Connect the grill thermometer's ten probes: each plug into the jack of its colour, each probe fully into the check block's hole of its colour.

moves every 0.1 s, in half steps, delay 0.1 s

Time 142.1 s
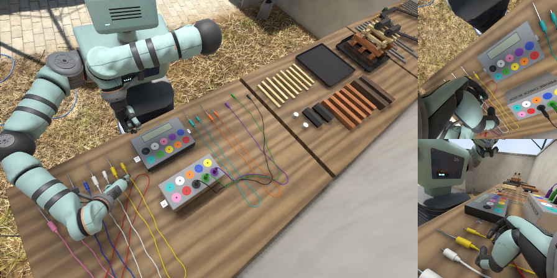C562 R441681297466581549582499558011t514523591i515556592m505537563e383635306 L462634323562540433546412490010t514477591i515444592m505464562e510586379

R502498503498500501500
hold
hold
L499498503
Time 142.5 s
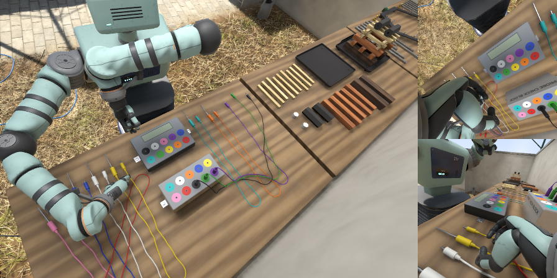C562 R441682297466581548582500558011t514523591i515556592m505537563e383635306 L462634323562540433546412490010t514477591i515444592m505464562e508586379

R502496506 L502498503
R504494507
hold
hold
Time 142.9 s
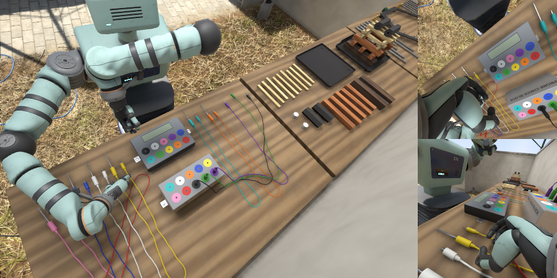C562 R441681297466581548582500558011t514523591i515556592m505537563e383635306 L462635323562540433546412490010t514477591i515444592m505464562e509586379

hold
R493512514498500497500
R485524527495500496500
R480526531496500498500
R481522530
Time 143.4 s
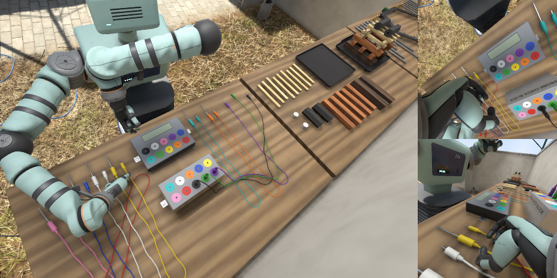C562 R440685299467582547582500558011t514523591i515556592m505537563e379636307 L462635323562540433546412490010t514477591i515444592m505464562e509586379

R486512526
R489504522
R490502517
R492504513
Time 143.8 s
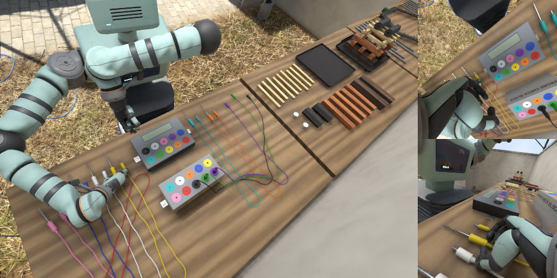C562 R436688305468583546581500558011t514523591i515556592m505537563e373638308 L462635323562540433546412490010t514477591i515444592m505464562e509586379

R497502509
hold
hold
hold
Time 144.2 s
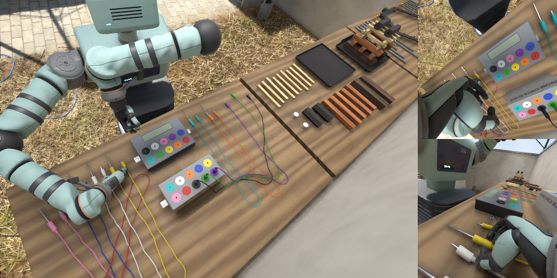C562 R435689306468583546582500558011t514523591i515556592m505537563e372638309 L462635323562540433546412490010t514477591i515444592m505464562e509586379

hold
Rt501505500i501495500
hold
Ri500495500
Rt499498500i500495500
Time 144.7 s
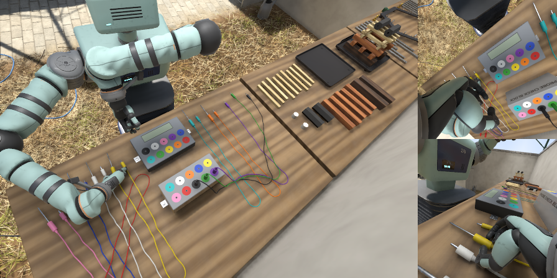C562 R435689306468583546582500558007t515525591i515552592m505537563e372638309 L462635323562540433546412490010t514477591i515444592m505464562e509586379

Rt499497500i500495500
Rt500505497i501494497m500500499
Rt501514494i502489493m500500497
Rt502520490i504485489
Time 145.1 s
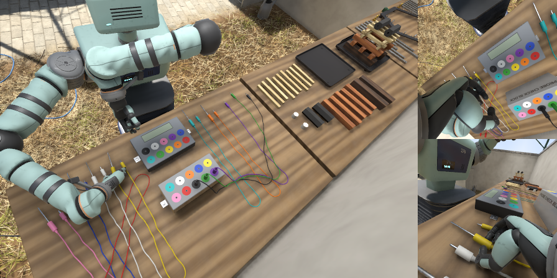C562 R435689306468583546582500558006t515524591i515548592m505537563e372638309 L462635323562540433546412490010t514477591i515444592m505464562e509586379

R501490502m500500497
R503478501i503485490m500500497
R518462498495498496500
R538448491489496488500m500500497
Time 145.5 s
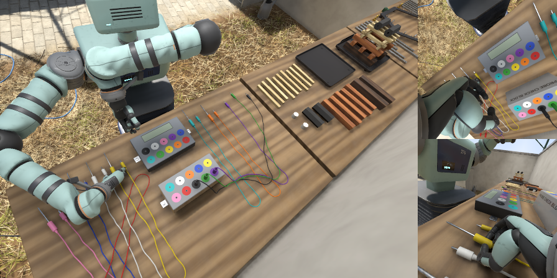C562 R435687306468583546582500558002t514528589i515548591m505537559e372637309 L462635323562540433546412490010t514477591i515444592m505464562e509586379

R561436490484494480500
R581428491475490471500
R592426493468488464500i503484489m500500498
R594426496465486459500
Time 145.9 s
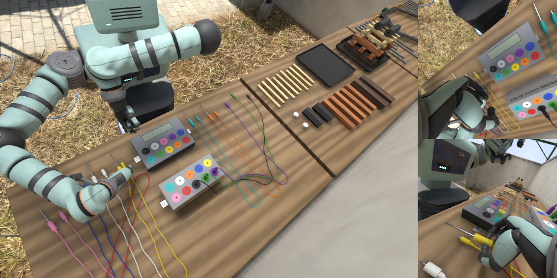C562 R448675303479592533578495563002t514528590i516548591m505537556e378632307 L462635323562540433546412490010t514477591i515444592m505464562e509586379

R594430499462486455500
R592434503461486454500t503517491m500501498
R590436504463484453500
R590440504463484453500
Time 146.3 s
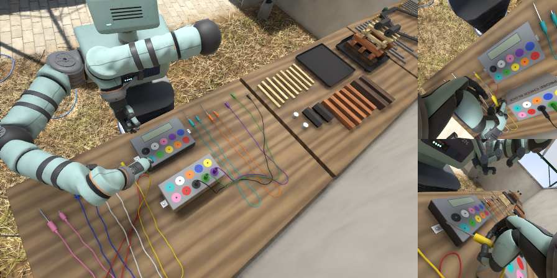C562 R470660301508600505568491573002t514528590i515548591m505537554e386628307 L462635323562540433546412490010t514477591i515444592m505464562e508586379

R591442506461486454500
R592442510461486454500
R594442511461484454500
R598444513461484454500
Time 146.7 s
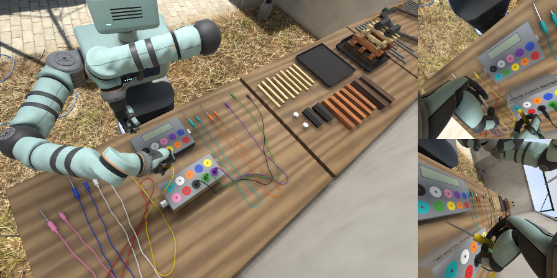C562 R491647301542589481555491583002t514528590i515548591m505538553e394627306 L462635323562540433546412490010t514477591i515444592m505464562e508586379

R604448519462486455500
R607454526466488458500
R588474537472490466500
R553504546483494478500
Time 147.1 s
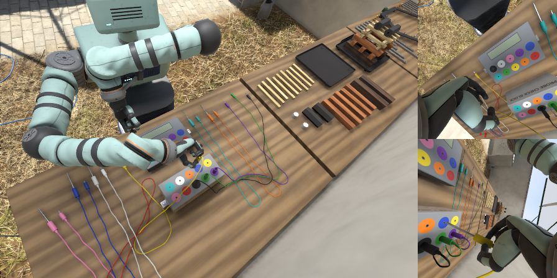C562 R515635303570563467544499590002t514528590i515548591m505538553e408628308 L462635323562540433546412490010t514477591i515444592m505464562e508586379

R525522541491496487500
R510522529494498492500
R504518517
R501514509
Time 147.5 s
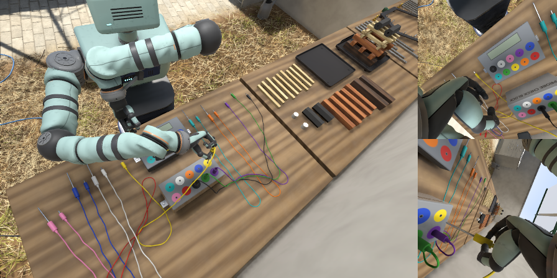C562 R523637311578551464541502591002t514528590i515548591m505538553e412633308 L462635323562540433546412490010t514477591i515444592m505464562e508586379

R499510506
R499506503
R499502503
hold
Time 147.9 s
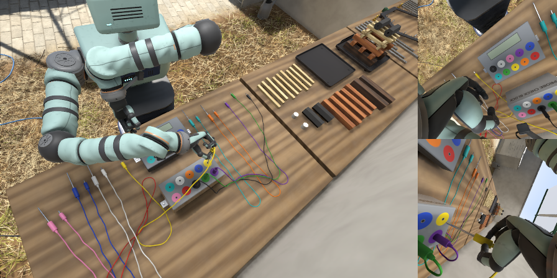C562 R523640312578551464541502591002t514528590i515548591m505538553e411634308 L462635323562540433546412490010t514477591i515444592m505464562e508586379

R499498503
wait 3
R499500506
R500502507
R502504506
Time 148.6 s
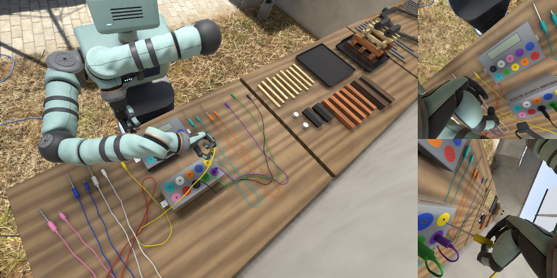C562 R523641312578551464541502591002t514528590i515548591m505538553e411635308 L462635323562540433546412490010t514477591i515444592m505464562e508586379

R502506506
R502508506
R501508504
R499508503
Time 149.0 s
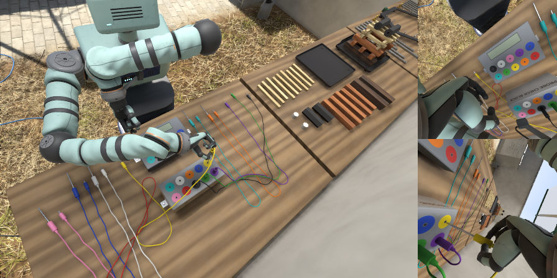C562 R524643313578551464541502591002t514528590i515548591m505538553e411636308 L462635323562540433546412490010t514477591i515444592m505464562e508586379

R499506503
R499502503
R498500504498500501500
hold
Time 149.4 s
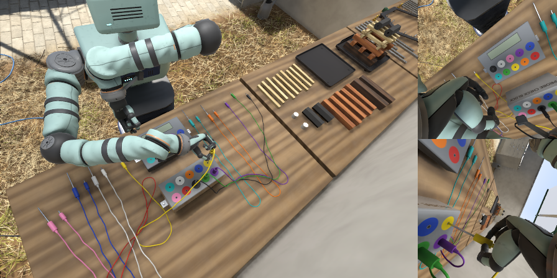C562 R524645313578551464541502591002t514528590i515548591m505538553e411637308 L462635323562540433546412490010t514477591i515444592m505464562e508586379

hold
R501498502t503519488i504482487
R499506498t504522486i505479484
R498516497t504523485
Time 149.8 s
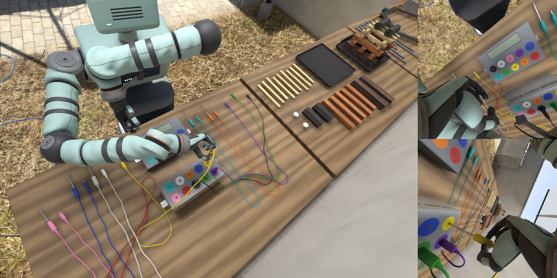C562 R524645313578551464541503591002t514528590i515548591m505538553e411637308 L462634323562540433546412490010t514477591i515444592m505464562e508586379

R498518497i505479483
R499518498
R498514501
R499508503
